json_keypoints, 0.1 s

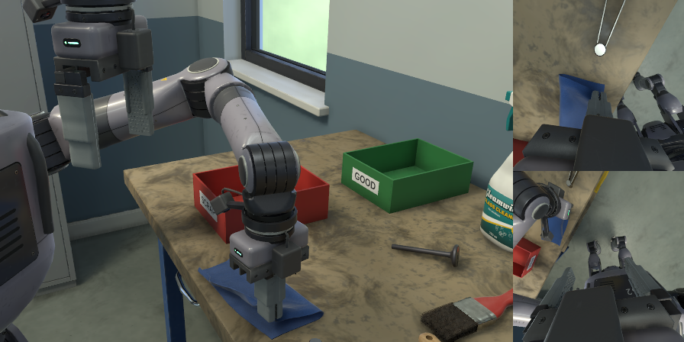R 337 57 305, 0 0 -100, 0 -100 0, 94. L 478 163 39, 1 1 -100, -58 -81 -1, 2. Camera 644 -379 485, -30 87 -39, 95 32 0
{"right": {"points": [336.7, 56.5, 424.6, 336.6, 113.5, 304.6, 336.6, -0.5, 304.6]}, "left": {"points": [476.8, 161.8, 158.6, 471.5, 153.6, 38.5, 484.4, 171.8, 38.7]}}

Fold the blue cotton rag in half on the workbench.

{"right": {"points": [336.7, 56.5, 424.5, 336.5, 113.5, 304.5, 336.5, -0.5, 304.5]}, "left": {"points": [475.8, 152.2, 141.6, 463.6, 134.1, 21.3, 490.5, 171.8, 21.8]}}
